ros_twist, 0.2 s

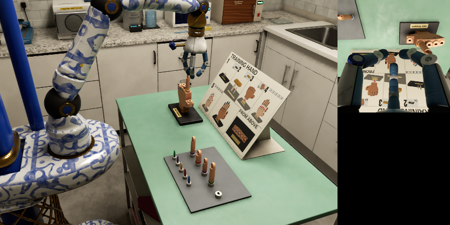R 547 89 255, -3 -2 -100, 52 86 -4, 25, tips 0 -21 147, 17 10 146, -17 10 146. Base. Camera 133 -892 715, 26 82 -52, 95 -30 1

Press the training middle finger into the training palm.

twist: {linear: {x: -0.044, y: -0.251, z: -0.058}, angular: {x: 0.01, y: -0.06, z: -0.38}}
gripper: {position: 0.025}
thumb: {thumb_x: 0.000, thumb_y: 0.000, thumb_z: 0.000}
index: {index_x: 0.000, index_y: 0.000, index_z: 0.000}
middle: {middle_x: 0.000, middle_y: 0.000, middle_z: 0.000}
cmd_vel: {linear: {x: 0.000, y: 0.000}, angular: {z: 0.00}}
